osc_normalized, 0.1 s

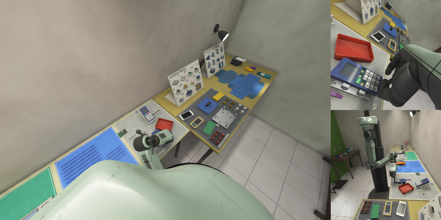R 321 250 79, 10 -2 -99, 97 -22 11, 5, tips 23 39 129, 24 74 131, 8 52 90, -13 49 80. Base. Head 40 52. Camera 88 49 805, 47 40 -78, 64 -76 0

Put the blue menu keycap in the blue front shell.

[0.000, 0.000, 0.000, 0.000, 0.000, 0.000, 0.79, 0.130, 0.126, -0.050, 0.005, 0.207, -0.016, -0.013, 0.198, 0.178, -0.013, 0.087, 0.169, 0.000, 0.000, 0.000, 0.000, 0.000]
